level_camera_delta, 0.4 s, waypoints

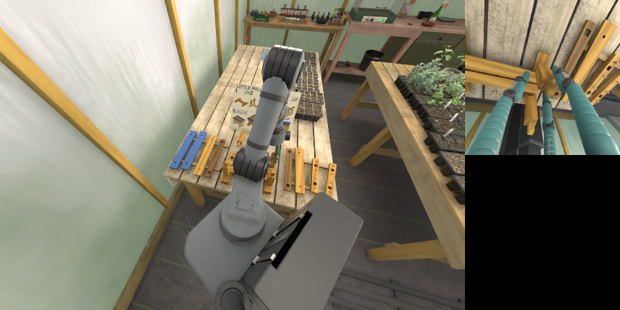R 221 701 500, 16 99 -4, 67 -8 73, 57. Base. Camera 833, 0 81 58, 100 0 0

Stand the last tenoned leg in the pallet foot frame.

R495445506502499473500 B500500500
